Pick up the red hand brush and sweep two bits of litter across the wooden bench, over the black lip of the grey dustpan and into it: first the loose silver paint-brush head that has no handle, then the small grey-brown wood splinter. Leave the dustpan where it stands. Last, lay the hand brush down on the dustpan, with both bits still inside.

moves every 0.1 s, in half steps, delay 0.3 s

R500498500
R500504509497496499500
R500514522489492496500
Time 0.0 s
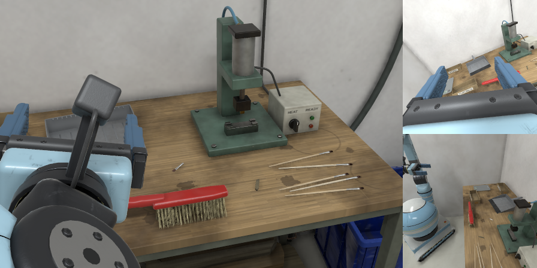C531 R463555345483507598596523515094e391482260

R498530543480484492500
R499544563472478487500
R501556577464472484500
R501560580460468481500
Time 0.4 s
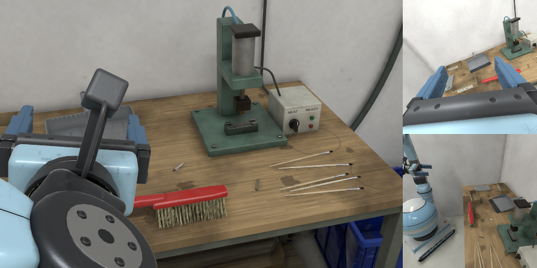C531 R463558350477515596596521519094e394482262

R503562581460468477500
R504562578463468473500
R504562573464468471500
R507562570466468470500
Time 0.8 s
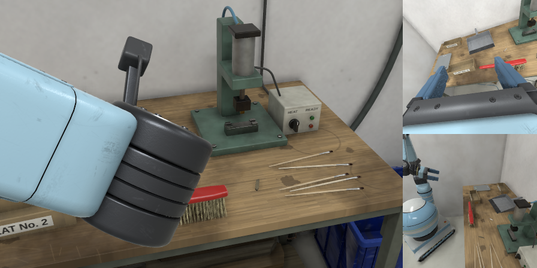C531 R464573369460547578591515538094e406485272

R509558565467468469500
R511558564468468466500e538528566
R512556561472466465500
R514554557474466464500
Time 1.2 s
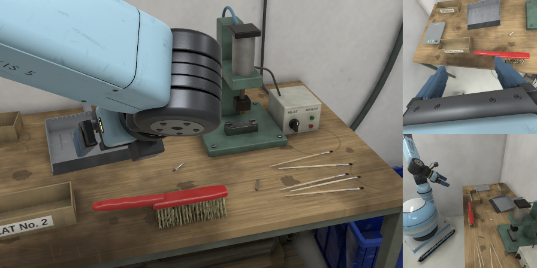C531 R465586383457573553582507556094e416490286

R513554556476466463500
R515554555477464462500
R518552551481464460500
R520550550483464459478
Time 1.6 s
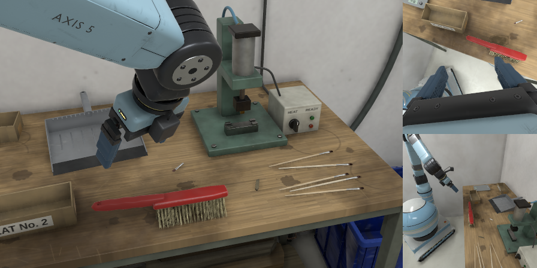C531 R468598396469591528566500575094e421496301

R521548548484462461500
R520548546485462460500
R521546543488460461500
R521544543490460460500
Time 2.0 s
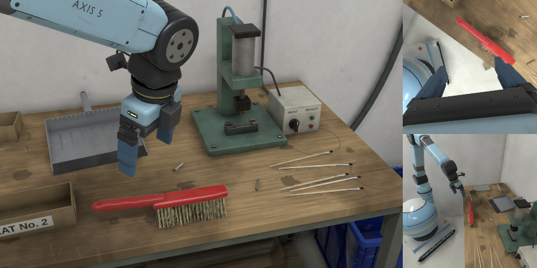C531 R472608405488599511546496589091e421503316

R524544542490460460500
R521542539493458461500e479524543
R523542538493458463500
R524540535496458464500
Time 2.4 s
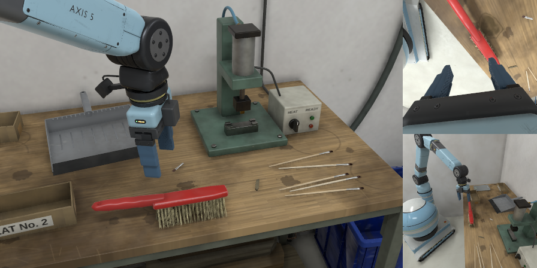C531 R477619416517598503512495599072e416509328

R519534531496462469500
R516524519498472477500
R510514511500482487500
hold
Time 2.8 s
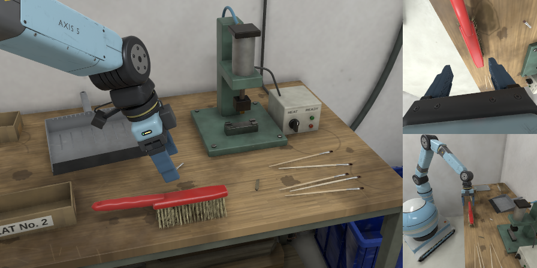C531 R481627423539592507483499598072e412514336

hold
hold
hold
hold
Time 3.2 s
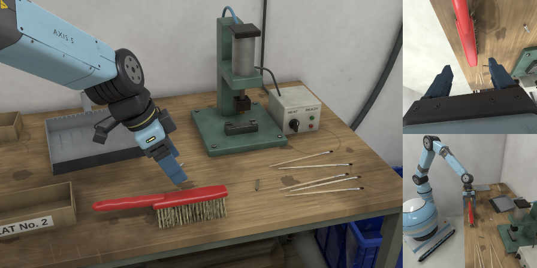C531 R482628424542590510477500597072e410515337

hold
R501496497
hold
hold
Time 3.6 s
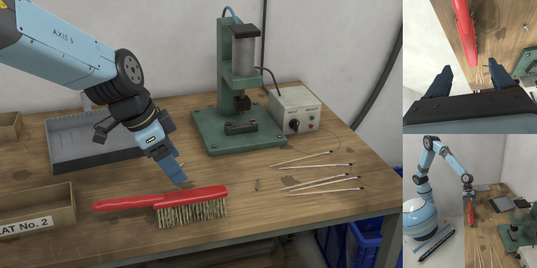C531 R482628424542590510477500597072e410515337

hold
R508514503
R516534506
R524560508
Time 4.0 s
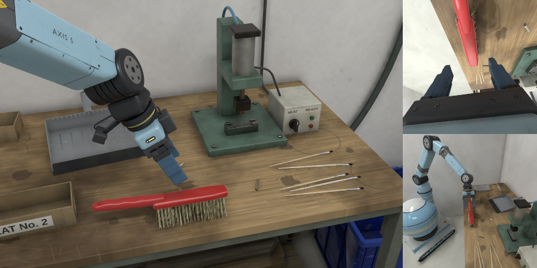C531 R482628424542590510477500597072e410515337

R529570510
R533572509e528546535
R530560508e527542529
R523550507e522534523
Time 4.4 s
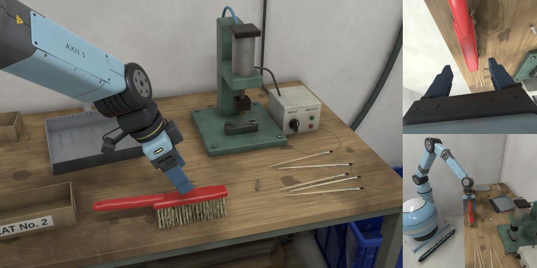C531 R487641426541590510478500597072e414522343

R516538506e515528517
R512520501e507516510
Re502506504
hold
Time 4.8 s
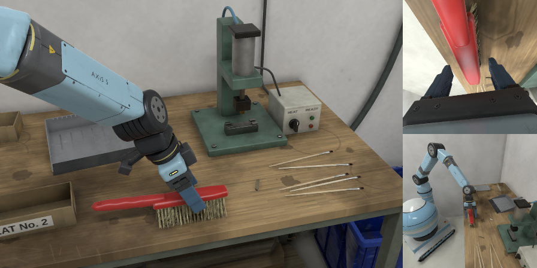C531 R492652427541590510478500597072e418529348

R500498500499500498460
R500498500499500498460
R500498500500500500460
R501498497500500500460
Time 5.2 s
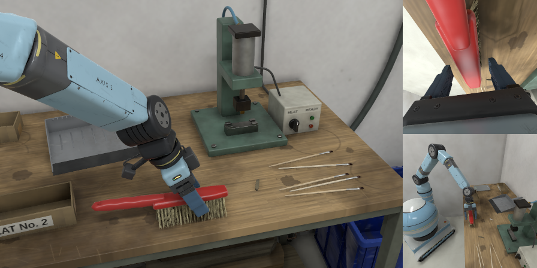C531 R492652427542590510478500597072e418530349

R500498500500500500460
R500498500500500500460
R502498499500500500490
R502498499500500500490
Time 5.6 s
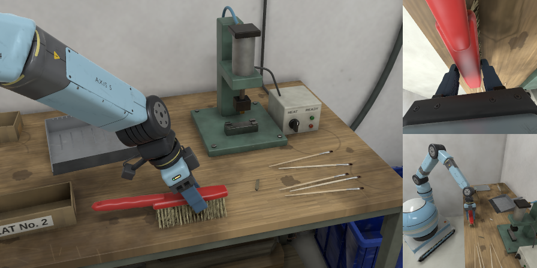C531 R492652427542590510477500597041e418530349

R502498499500500500490
hold
hold
hold
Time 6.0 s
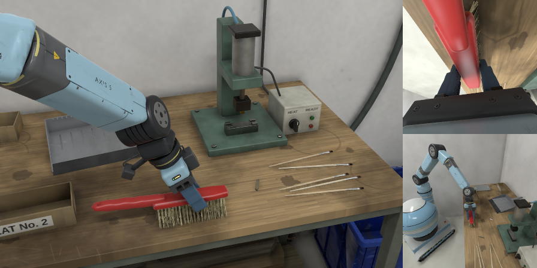C531 R492652427542590510478500597040e418530349

hold
R501480502500498500500
R500464504500496500500
R501458515500484500500
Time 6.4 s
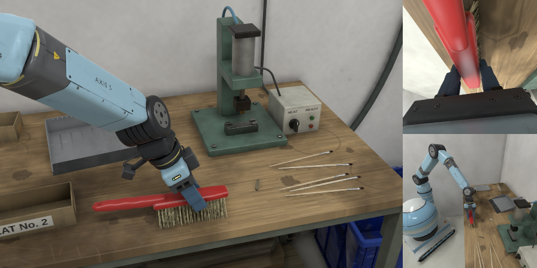C531 R492652427542590509477500597040e418530349

R503464530499470503500
R506474546499456503500
R508484558499444503500e572510474
R507490565501436502500e585522473
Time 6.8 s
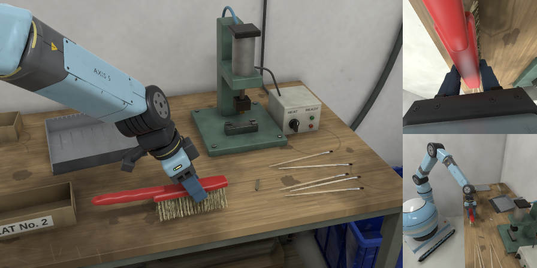C531 R492645430541590514466501594040e420527345

R505488566501432502500e589530473
R502488568501432502500e591540476
R503490565499432503500e592554480
R504488564499432503500e590566484
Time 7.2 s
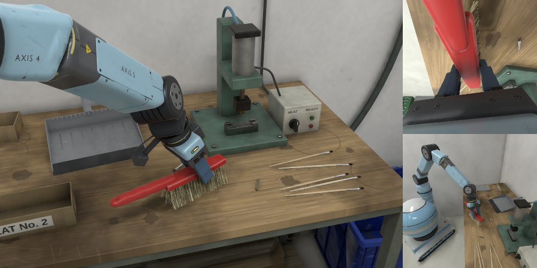C531 R493643443530591529429501570040e436531340

R503488563501432502500e581576492
R501488562501434502500e570586502
R502490559500436500500
R501496548500444500500
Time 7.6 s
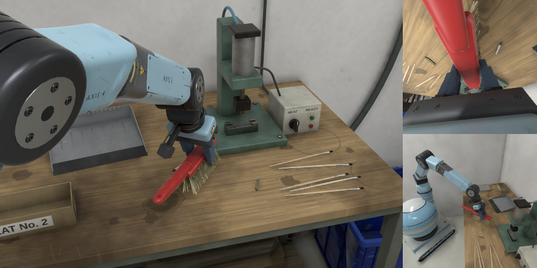C531 R494641459509592539402500522040e454544338

R500502538501454502500
R500514527500468500500
R501522520500478500500
R499516512500488500500
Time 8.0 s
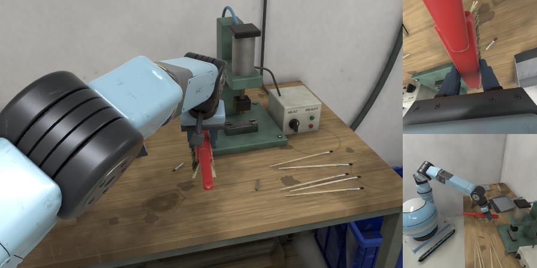C531 R494641468493592540401500484040e462562342

hold
hold
hold
R497508488
